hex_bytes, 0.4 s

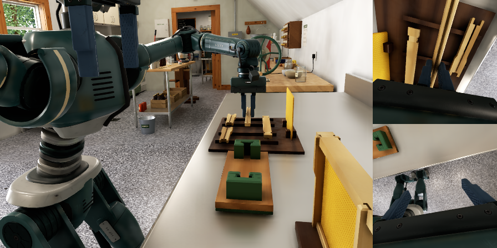R -95 18 408, -1 100 1, -22 0 -98, 110. L 195 231 1013, 1 100 0, -98 1 21, 15. Base. Camera 1224, -1 25 97, 100 4 0

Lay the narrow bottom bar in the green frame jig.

800800800800800800000C967E4743800800800EE3800800800
